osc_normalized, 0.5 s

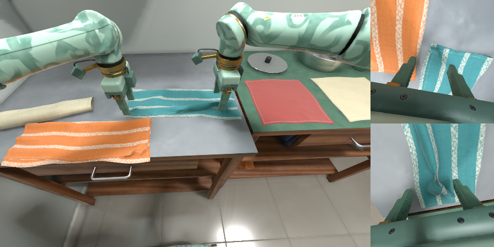R 598 -139 840, 0 0 -100, 100 0 0, 76. L 589 165 835, 0 0 -100, 100 -1 0, 60. Base. Head -3 52. Camera 231 -4 1177, 61 -3 -79, -5 -100 0

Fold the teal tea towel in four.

[-0.017, -0.033, 0.002, 0.000, 0.000, 0.000, 0.25, 0.056, -0.123, 0.004, -0.014, 0.002, 0.000, 0.64, 0.000, 0.000, 0.000, 0.000, 0.000]
